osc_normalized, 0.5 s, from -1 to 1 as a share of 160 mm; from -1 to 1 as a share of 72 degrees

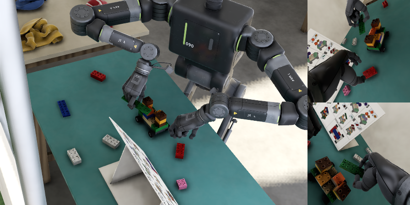R 355 -117 120, 0 1 -100, 100 0 0, 16, tips 17 25 107, 17 67 108, 6 45 62, -10 42 56, -22 41 51. L 371 111 103, 0 0 -100, -40 91 0, 45, tips 15 -17 124, 24 -77 126, 6 -76 126, -10 -40 66, -22 -40 59. Base. Camera 1445 510 1341, -65 -33 -69, -52 85 8

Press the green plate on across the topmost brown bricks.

[-0.243, 0.317, 0.123, 0.001, -0.003, -0.277, 0.98, 0.000, 0.000, 0.000, 0.000, 0.000, 0.000, 0.000, 0.000, 0.000, 0.000, 0.000, 0.000, 0.000, 0.000, 0.000, 0.004, 0.009, -0.003, 0.000, 0.000, 0.000, 0.07, 0.000, 0.000, 0.000, 0.000, 0.000, 0.000, 0.000, 0.000, 0.000, 0.000, 0.000, 0.000, 0.000, 0.000, 0.000, 0.000, 0.000, 0.000]
